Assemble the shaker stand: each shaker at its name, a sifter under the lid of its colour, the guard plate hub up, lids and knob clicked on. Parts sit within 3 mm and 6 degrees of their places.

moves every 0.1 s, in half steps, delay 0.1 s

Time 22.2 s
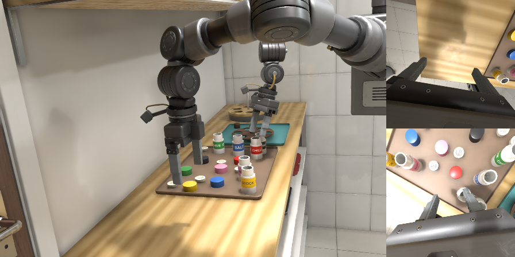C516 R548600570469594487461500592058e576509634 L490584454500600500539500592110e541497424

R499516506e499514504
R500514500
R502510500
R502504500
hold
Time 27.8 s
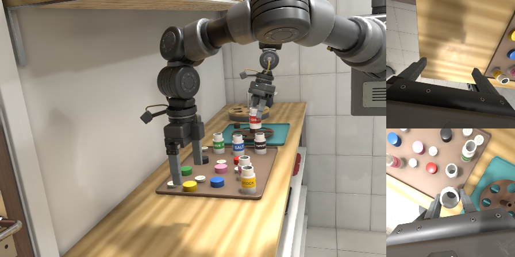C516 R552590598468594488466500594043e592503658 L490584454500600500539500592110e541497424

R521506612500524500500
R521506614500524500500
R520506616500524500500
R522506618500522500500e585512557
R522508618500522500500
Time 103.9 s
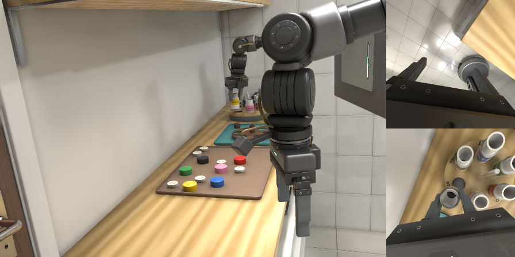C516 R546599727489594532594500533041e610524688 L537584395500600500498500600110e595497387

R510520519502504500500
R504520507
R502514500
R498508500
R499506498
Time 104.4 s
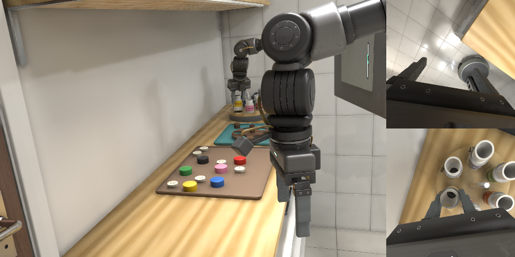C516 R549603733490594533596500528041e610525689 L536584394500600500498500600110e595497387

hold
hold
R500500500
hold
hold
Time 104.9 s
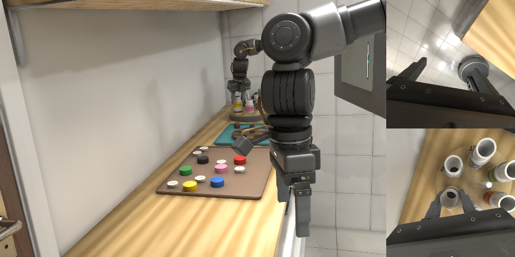C516 R549604733490594533596500528041e610526688 L536584394500600500498500600110e595497387

R500498500
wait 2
R500500498
R500502498
R500504498
R500506498
R500508500
R500510500
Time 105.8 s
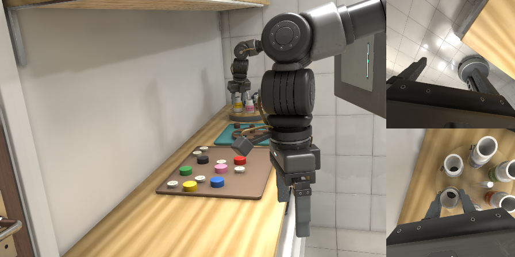C516 R549605733490594533596500528041e610526688 L536584394500600500498500600110e595497387

R500512500
R500512498
R500508500
R500504500
hold
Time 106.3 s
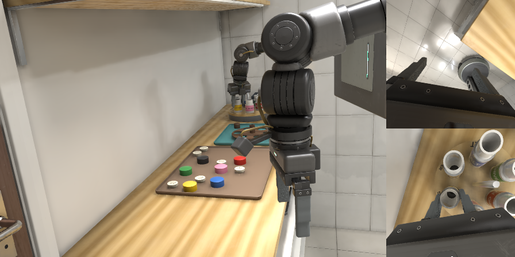C516 R549608733490594533596500528041e610527688 L536584394500600500498500600110e595497387

hold
R502500500500500500512
hold
hold
hold
hold
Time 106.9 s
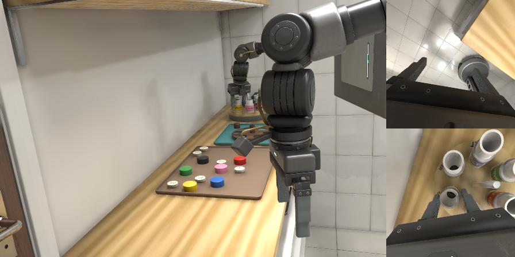C516 R549609733490594533596500528053e610527688 L536584394500600500498500600110e595497387

hold
R500480500
R500456498
R497438495
R496434491500500500495
R491450477500494500500
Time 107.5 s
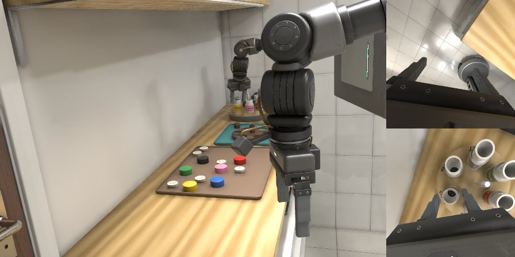C516 R549601733490594533596500528053e611525689 L536584394500600500498500600110e595497387

R482476461500486500500e504486499
R470498434500476500500
R458510406498470500500
R455516393499466498500
R450516388500464500500
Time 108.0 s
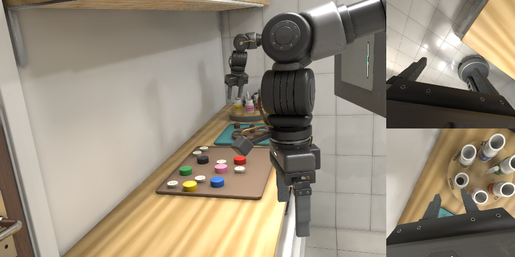C516 R543596719485594531591500542048e612523689 L537584395500600500498500600110e595497387

R450516388500464500500
R452516390498464500500
R452518388498464500500
R452518388498464500500
R450516388498464500500e449494480
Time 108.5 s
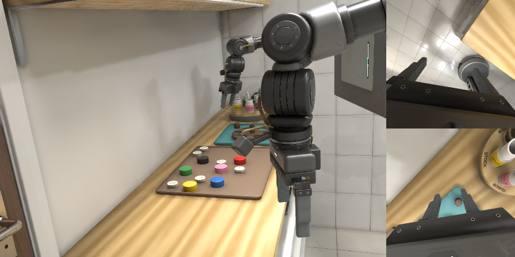C516 R530600691477594525573500568048e604523686 L537584394500600500498500600110e595497387

R452514388500464500500e442490474
R452516386500464502500e439492471
R452516388498464500500
R452514388498464500500
R454516389500464500500
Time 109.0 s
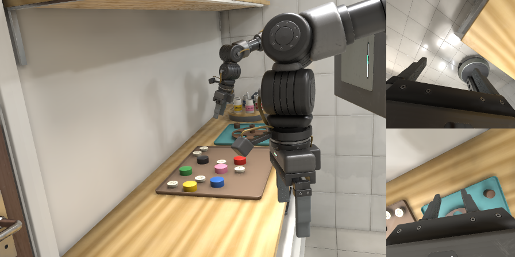C516 R518604662470594517548500588048e589521680 L536584394500600500498500600110e595497387

R453516391500464502500
R452516388498464500500e434502450
R454516389498464500500e435498446
R454514389500464500500
R456514389500466500500
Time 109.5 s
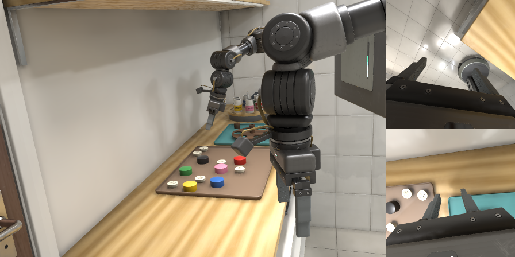C516 R505608633467594506517500599048e571522667 L536584394500600500498500600110e595497387

R456514389500466502500
R458514396500466502500
R461514403498468500500
R471518430498476500500e464508451
R482522455500486502500
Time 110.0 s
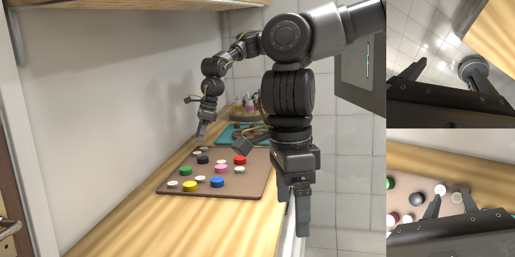C516 R494612606466594496487500599048e557525651 L536584394500600500498500600110e595497387

R492524480
R499522494500498500500
R500516502
R500510500
hold
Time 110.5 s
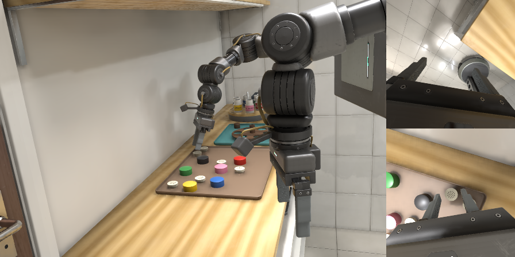C516 R492617600467594493480500598048e553528646 L536584394500600500498500600110e595497387

hold
hold
hold
R500500502
hold
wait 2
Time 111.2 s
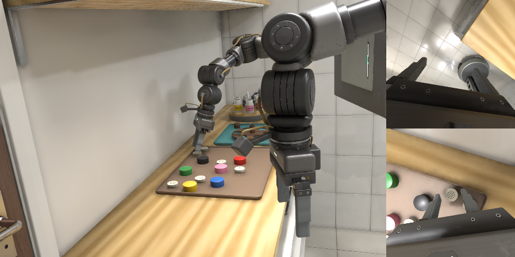C516 R492618600466594493480500598048e553529646 L536584394500600500498500600110e595497387

R500508500
R500518500
R498524500
R498520501
R498514500
hold
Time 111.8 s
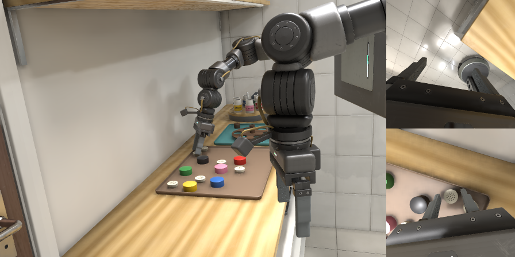C516 R491622600467594493480500598048e553531645 L536584394500600500498500600110e595497387

hold
R500500500
R500500500500500500460
R500500500500500500460
R502500500500500500460
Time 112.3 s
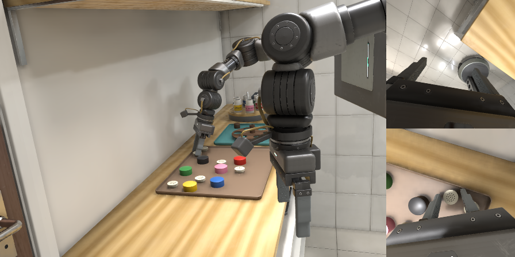C516 R491623600467594493480500598040e553532645 L536584394500600500498500600110e595497387

R502500500500500500466
hold
R500500500
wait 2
R500482500
R501464504
R504452517
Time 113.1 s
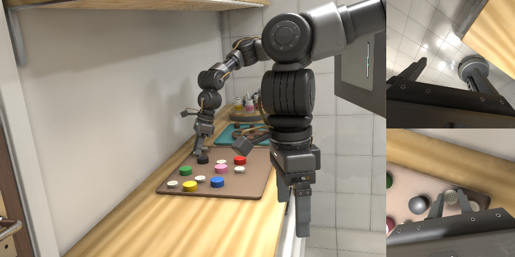C516 R491622600467594493480500598034e553531645 L536584394500600500498500600110e595497387

R510454537e519468533
R515464567e534470549
R522476593500498500500e547480564
R527484605e558488571
R528482609500498500500e565490573
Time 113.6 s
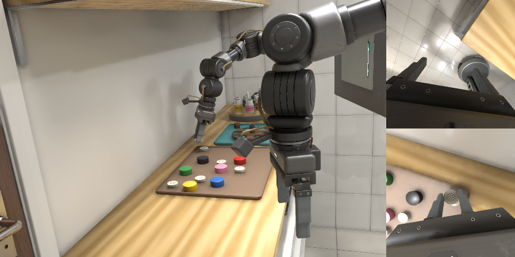C516 R494612612466594493480500598034e560525655 L537585394500600500498500600110e595497387

R530482608e567490567
R532478608500498500500e566492560
R535482605e567490555
R535480607500498500500
R537482607500498500500
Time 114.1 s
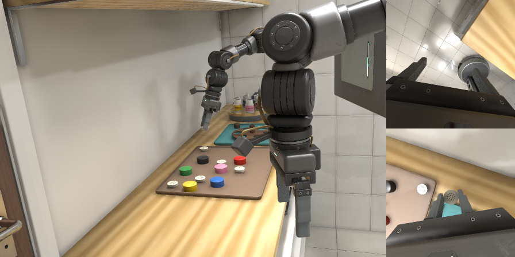C516 R502607640466594492478500598034e577522672 L536584394500600500498500600110e595497387

R537480605500498500500
R541482606
R542480604500498500500
R542482602
R544482601
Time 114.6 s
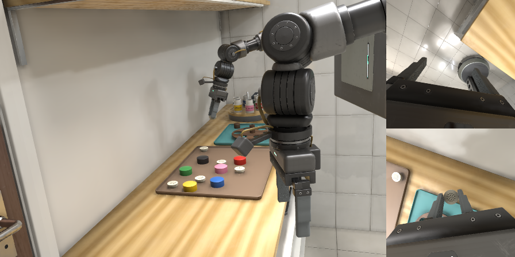C516 R512602667466594491476500597034e594522683 L536584394500600500498500600110e595497387

R548482602500498498500e549498520
R550482602e545494517
R551480600502498500500
R551482598
R554480597500498500500
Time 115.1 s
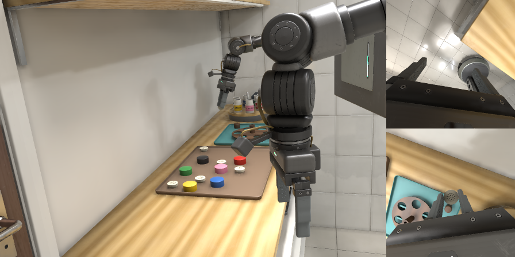C516 R525598693467594491474500597034e607522687 L536584394500600500498500600110e595497387

R555482599
R557482597
R558482596502498499500
R554482586
R546486574
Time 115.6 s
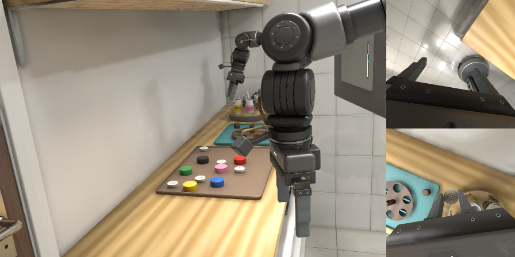C516 R539593718467594490473501596034e611522689 L536584394500600500498500600110e595497387

R534496557
R525508543
R513516524e481502494
R504520509500500500500e494506499
R501516502e504504501
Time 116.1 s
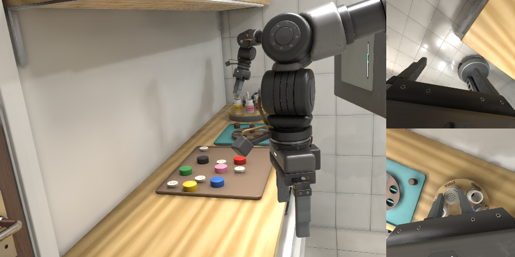C516 R548593732467594491472500596034e604521686 L536584394500600500498500600110e595497387

R502512500
R500506498
hold
R500502500
hold
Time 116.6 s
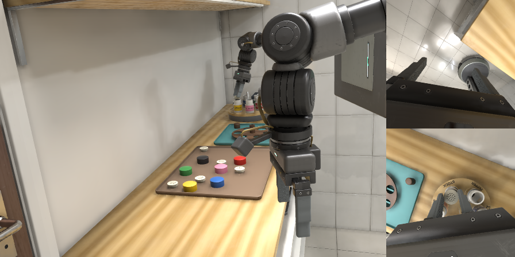C516 R548596732467594490472500596034e605522687 L536584394500600500498500600110e595497387

hold
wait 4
R498500500
R496502499
R498506500
R500508500
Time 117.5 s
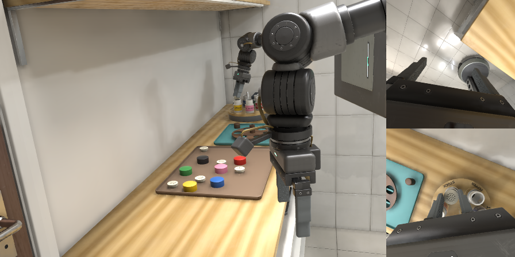C516 R548596732467594490472500596034e605522687 L536584394500600500498500600110e595497387

R500510500
R500510500
R500508500
R500506500
hold
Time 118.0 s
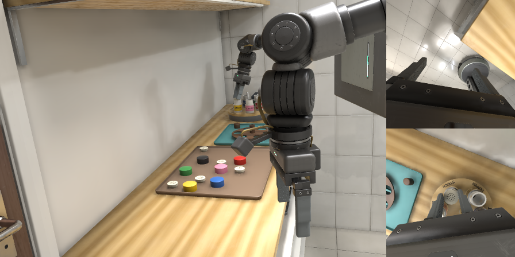C516 R548598732467594490472500596034e605523687 L536584394500600500498500600110e595497387

hold
hold
R500500500500500500510
hold
hold
hold
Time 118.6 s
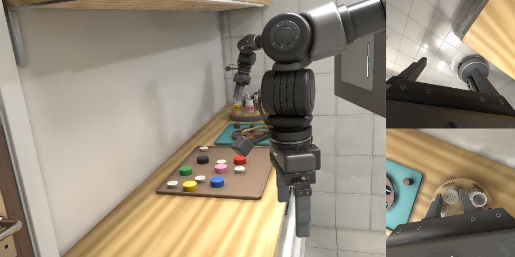C516 R548599732467594490472500596044e605523687 L536584394500600500498500600110e595497387

hold
hold
R499482498
R496466493500500500505
R486464472500498500500
R475474449
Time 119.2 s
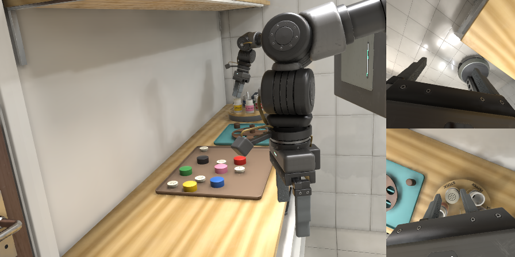C516 R547595731467594490472500596049e605522687 L536584395500600500498500600110e595497387

R460488425500498500500
R449500408500498500500
R444508397500496500500
R445512393
R445514391498496500500
